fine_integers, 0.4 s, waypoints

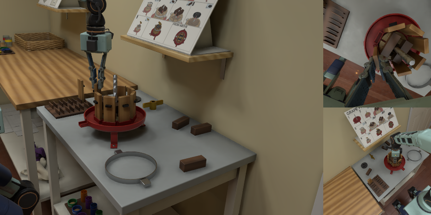R 431 -51 192, 0 0 -100, 74 -67 1, 11. Base. Camera 19 -1106 550, 51 77 -37, 84 -54 5
43110,-5067,19219,28693,12649,17,1082,0,0,0

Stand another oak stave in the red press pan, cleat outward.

43109,-5044,18818,28752,12710,92,0,-7,-9,0
